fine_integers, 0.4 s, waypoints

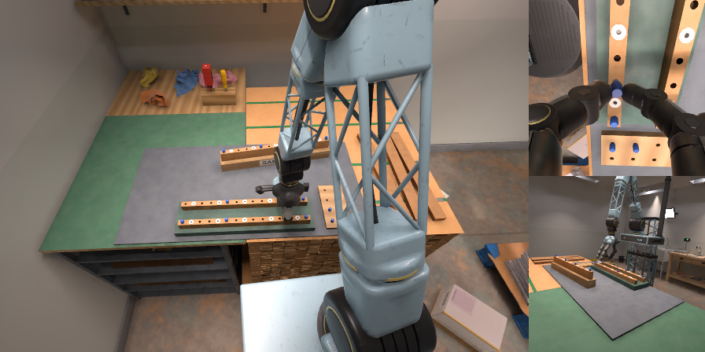R 461 70 136, 0 0 -100, 100 -7 0, 7, tips 0 -17 176, 30 99 175, 0 14 178, -30 99 175. Camera 14 195 939, 60 -7 -80, -11 -99 0
46136,7038,13574,22931,21422,-41,747,0,-1653,17569,3034,9932,17495,0,1424,17821,-3034,9933,17491

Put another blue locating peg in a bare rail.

46564,14525,11502,22947,21465,14,0,0,-884,17294,3034,9905,17510,0,232,17343,-3034,9910,17505
